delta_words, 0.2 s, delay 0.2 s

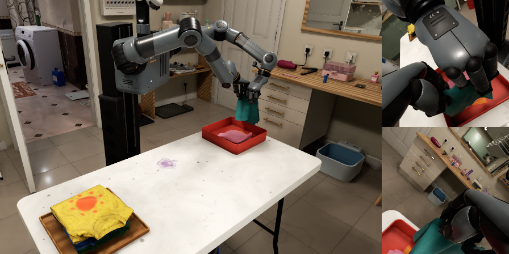R 294 521 1494, 20 98 5, 70 -18 69, 0, tips 17 41 122, 24 57 124, 6 57 124, -14 43 56. L 348 518 1440, 11 98 15, 71 -19 68, 0, tips 18 -43 121, 25 -59 124, 6 -57 123, -14 -43 57. Base. Camera 735, 2 43 90, 100 -4 0

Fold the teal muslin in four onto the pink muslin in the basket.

R right 29 down 2 away 28 tipaway 4 ccw 1 tipright 3t502515494i499491497m500492496r500500500 L right 30 down 3 away 28 tipaway 3 tipright 3 open 1t501488495i499509497m500506497r500501501 B500500500
